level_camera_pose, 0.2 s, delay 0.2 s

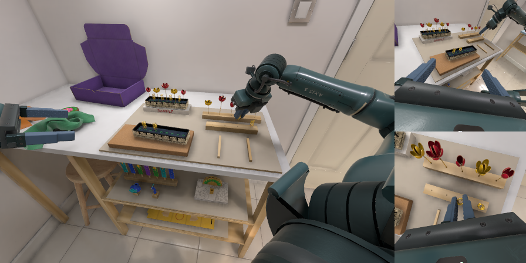R 158 303 506, -15 89 43, 94 0 33, 13. L -317 212 312, 71 38 59, 63 0 -77, 110. Base. Head -35 37. Camera 1184, 0 60 80, 100 0 0
R539576377485589543594500533013 L421553328571538559563500423110 B500500500 E500500

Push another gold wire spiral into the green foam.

R524568372486589542595500532010
